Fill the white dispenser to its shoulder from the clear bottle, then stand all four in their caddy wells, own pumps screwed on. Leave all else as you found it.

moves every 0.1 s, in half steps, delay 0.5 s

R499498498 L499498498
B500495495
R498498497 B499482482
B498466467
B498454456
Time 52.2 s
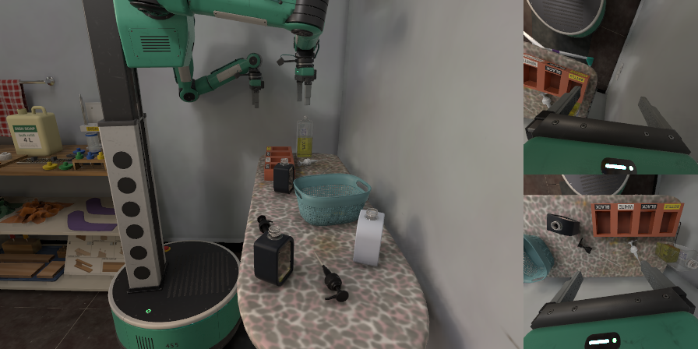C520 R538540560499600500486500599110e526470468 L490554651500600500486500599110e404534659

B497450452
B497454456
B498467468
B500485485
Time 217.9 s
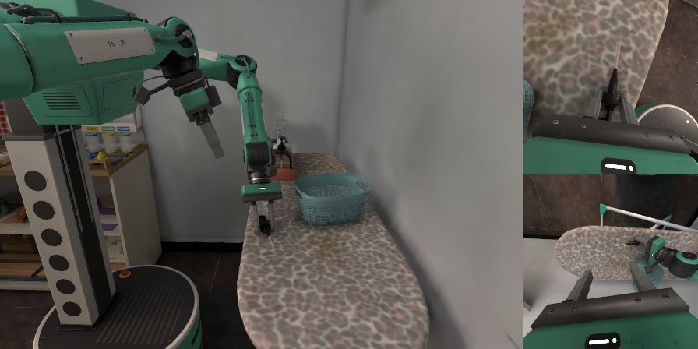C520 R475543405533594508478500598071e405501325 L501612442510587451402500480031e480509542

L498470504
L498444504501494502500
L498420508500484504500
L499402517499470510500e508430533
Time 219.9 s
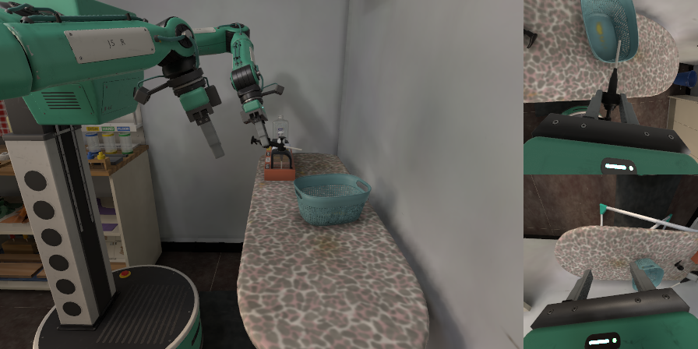C520 R475544405533594508478500598071e405501325 L503558483533587465495464407031e470479592

L503478594480438510500
L502482595479438508500
L502484595476440507500
L502486595474440504500e428512555
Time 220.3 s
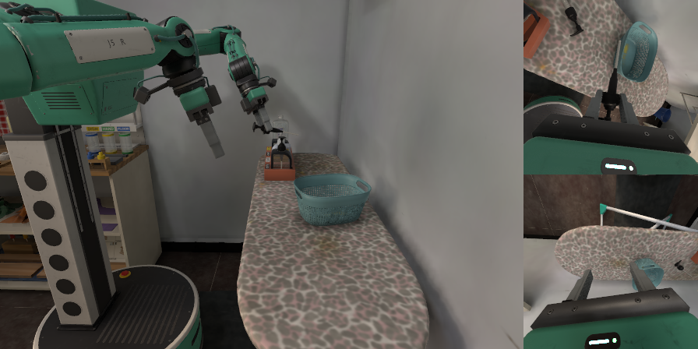C520 R475544405533594508478500598071e405501325 L504552503541586470539454420031e458480609

L503486594474440504500
L503488594474440504500
L503490594472440503500
L502492592471442502500
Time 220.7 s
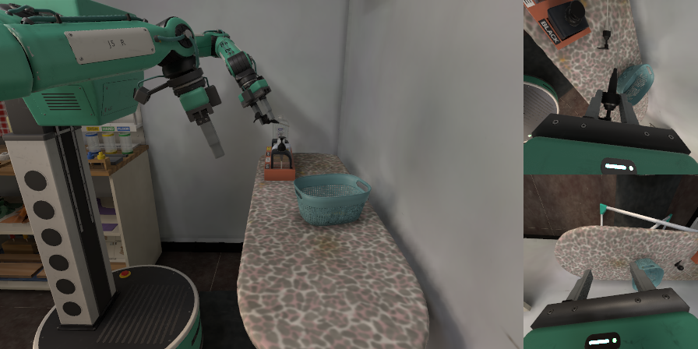C520 R475543405533594508478500598071e405501325 L505548523548585476571447454031e444483623

L501494591469442500500
L503494590470444497500e431506528
L502498588468444498500
L502498588467444499500
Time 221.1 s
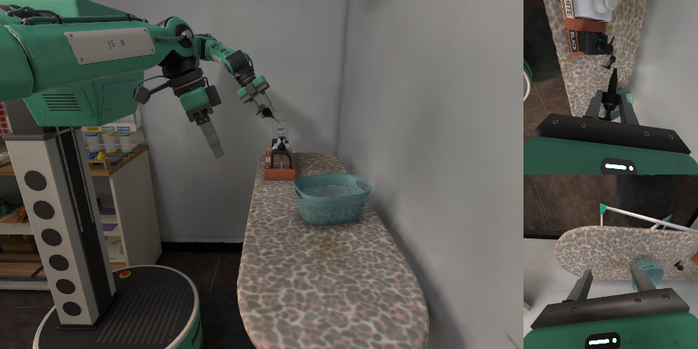C520 R475543405533594508478500598071e405501325 L506545543555582482583444499031e428486634

L501502586466444498500
L503502582466444495500
L503504578465446493500
L502508572463446492500
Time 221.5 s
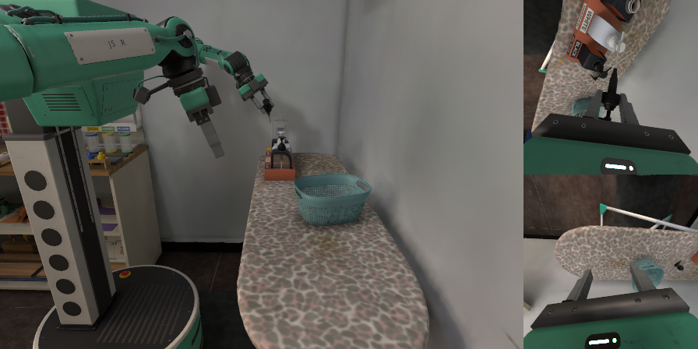C520 R475543406533594507478500598071e405501325 L506544560561578487576448540031e416488639

L500510566463446492500
L500514554463450492500
L499516545464454491500
L499514529471464492500
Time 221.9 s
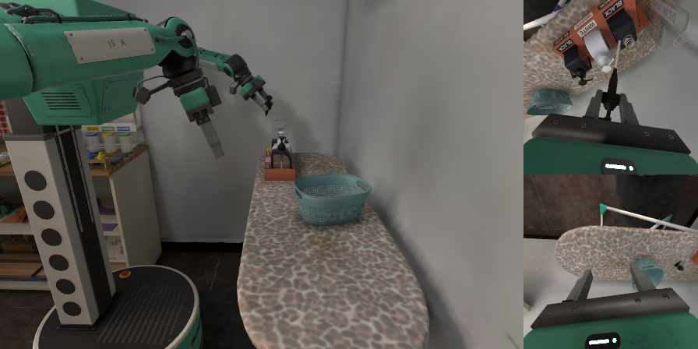C520 R475543406533594507478500598071e405501325 L507545580567574495546464581031e400490644

L499510514481476495500
L499504505491488496500
L498500501497496499500
hold
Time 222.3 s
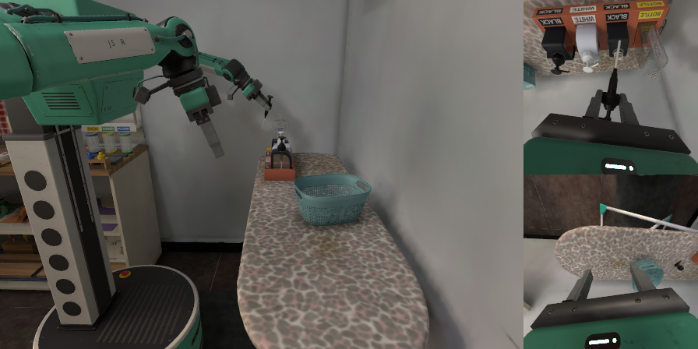C520 R475543406533594507478500598071e405501325 L508548593572569501511488599031e393490645

hold
hold
hold
hold
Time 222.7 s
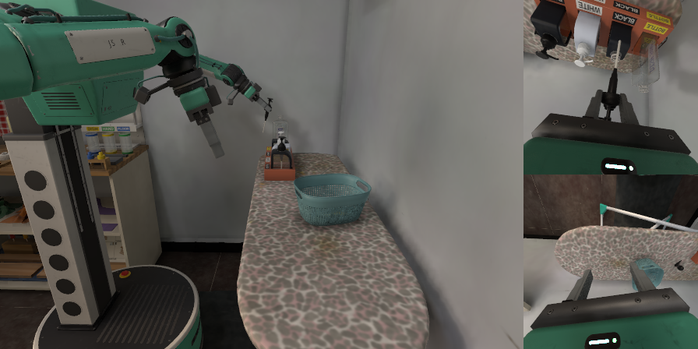C520 R475543406533594507478500598071e405501325 L508550596574567504495500600031e392490645

L498498497
hold
hold
hold
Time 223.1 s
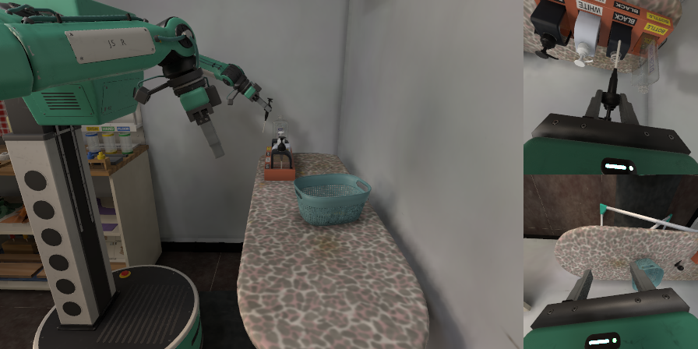C520 R475543406533594507478500598071e405501325 L508550596574567504495500600031e392490645

L514494501499500491500
L534492502501500483500
L553492505503500475500
L561492505503500470500
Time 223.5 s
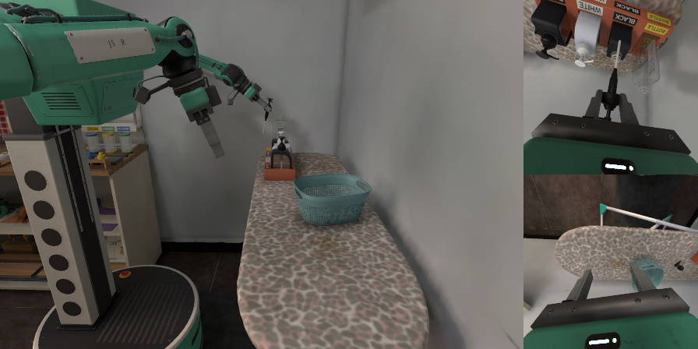C520 R475543406533594507478500598071e405501325 L508550596574567504495500600031e392490645

L548500501501500478500
L528508499500500488500
L510520501
L501530502
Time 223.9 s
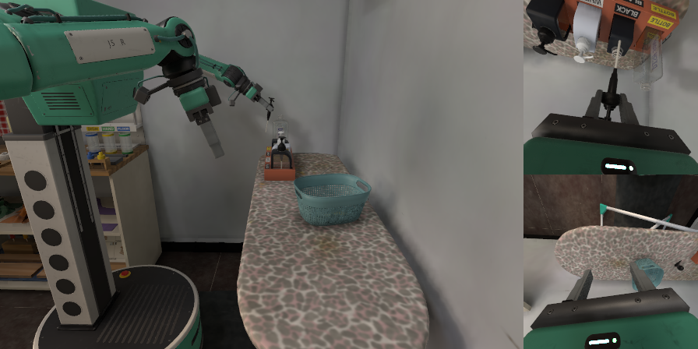C520 R475543406533594507478500598071e405501325 L513549596579561504495500600031e396491644

L498546501e521504496
L497556499
L499552498
L496544500
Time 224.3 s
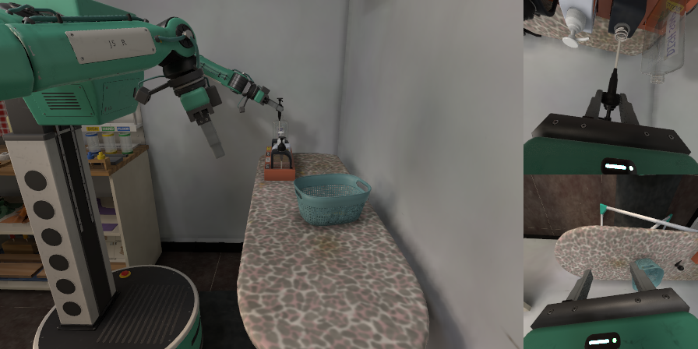C520 R476543406533594507478500598071e405501325 L522550597587550504495500600031e401493643

L497522499
hold
L497498499
L497498499
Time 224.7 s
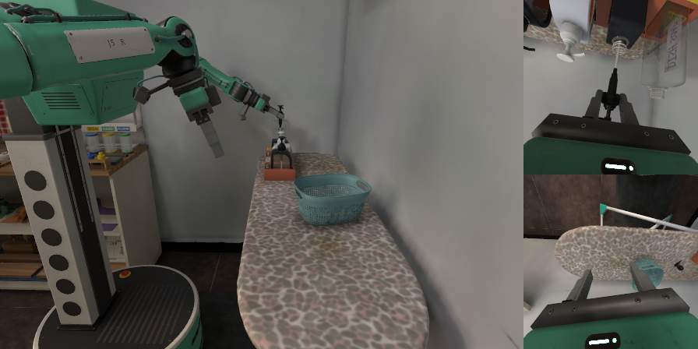C520 R475543406533594507478500598071e405501325 L522559597587549504495500600031e404494643

hold
hold
L501508502502500499500
L502518503
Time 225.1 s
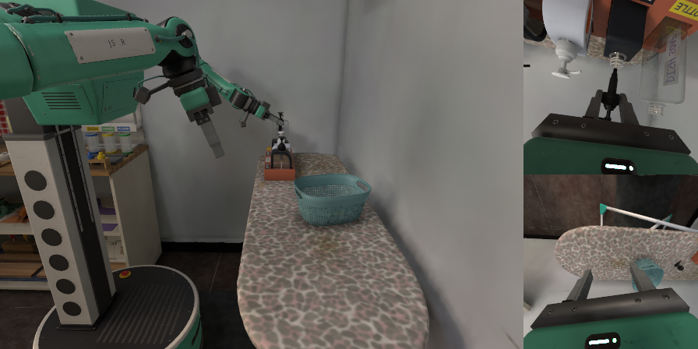C520 R475543406533594507478500598071e405501325 L522565597587550504495500600031e406496642

L501530502
L500536500
L497542499
L497538499
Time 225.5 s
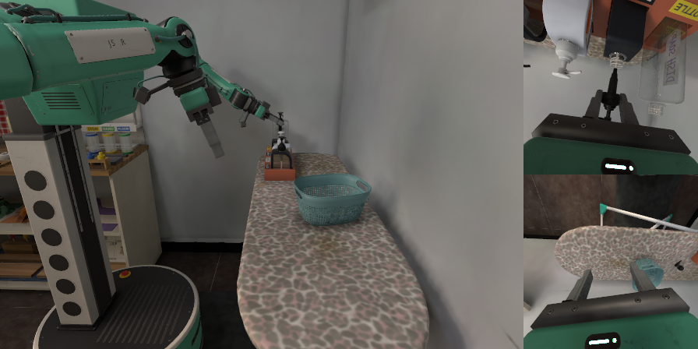C520 R475543406533594507478500598071e405501325 L522565597587550504495500600031e406496642

L497524499
hold
hold
hold
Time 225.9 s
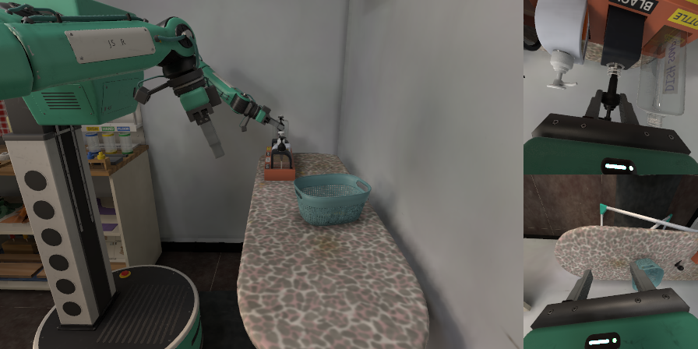C520 R475543406533594507478500598071e405501325 L523572598587549504495499600031e409499641

hold
L498498501501500502500
L503500501500500512500
L504502500499500522500e521480496
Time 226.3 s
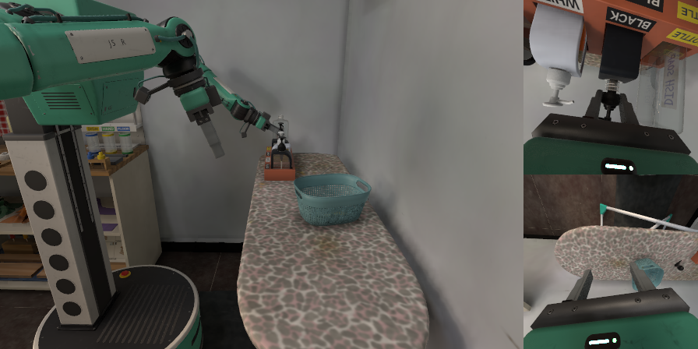C520 R475543406533594507478500598071e405501325 L523577598587549504495499600031e410500640

L503502498498500520500
L502500499
L497502499499500503500
L493502500
